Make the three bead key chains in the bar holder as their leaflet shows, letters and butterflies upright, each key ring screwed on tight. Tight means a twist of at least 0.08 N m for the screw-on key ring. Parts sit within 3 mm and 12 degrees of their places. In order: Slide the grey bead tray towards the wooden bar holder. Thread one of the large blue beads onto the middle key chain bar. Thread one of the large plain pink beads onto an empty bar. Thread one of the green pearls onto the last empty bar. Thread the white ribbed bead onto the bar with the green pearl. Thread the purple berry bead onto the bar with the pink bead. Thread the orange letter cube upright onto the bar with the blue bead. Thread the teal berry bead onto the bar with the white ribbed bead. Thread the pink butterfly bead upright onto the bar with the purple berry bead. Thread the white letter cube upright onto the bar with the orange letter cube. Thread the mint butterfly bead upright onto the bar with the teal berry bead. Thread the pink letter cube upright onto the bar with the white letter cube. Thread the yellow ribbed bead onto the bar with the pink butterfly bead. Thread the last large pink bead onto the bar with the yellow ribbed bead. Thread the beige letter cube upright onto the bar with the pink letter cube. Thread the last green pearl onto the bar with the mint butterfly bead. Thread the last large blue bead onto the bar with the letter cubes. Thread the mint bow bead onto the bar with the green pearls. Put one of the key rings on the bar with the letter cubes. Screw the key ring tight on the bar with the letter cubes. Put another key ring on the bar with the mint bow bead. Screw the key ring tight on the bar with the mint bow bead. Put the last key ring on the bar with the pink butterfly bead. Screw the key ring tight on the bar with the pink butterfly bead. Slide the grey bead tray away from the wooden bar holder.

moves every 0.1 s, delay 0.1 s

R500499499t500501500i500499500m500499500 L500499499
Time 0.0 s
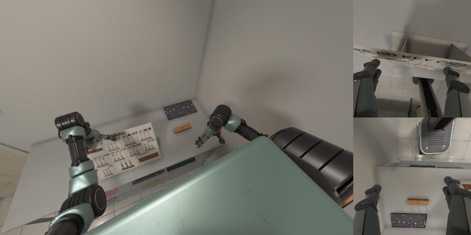C554 R545656325500600500410500456126t500425646i512574647m488574647e606606273 L391656317500600500590500544126t500575645i512426647m488426647e425618248

R501500507500503500500t500509500i500491500m500491500 L495498495
R502502520500507500500t500512500i500488500m500488500 L487496489
R502503533500517500500t500511500i500489500m500489500 L478493481
R502504541500530500500t500508499i500490499m500490499 L470491475
